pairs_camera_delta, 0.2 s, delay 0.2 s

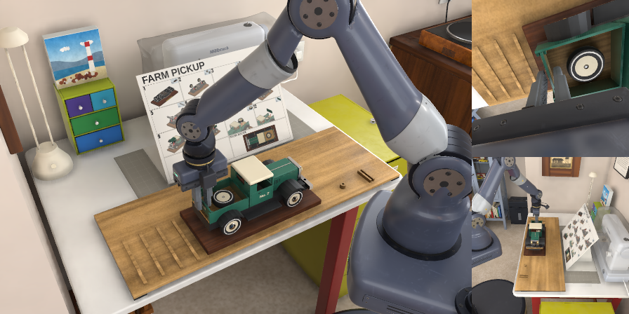R -76 103 1038, 1 79 61, 86 -32 40, 13. Camera 822, 0 -79 -61

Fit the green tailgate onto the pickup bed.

position x=+1 y=-14 z=-12 rotation rx=+0.0 ry=+0.0 rz=+0.1
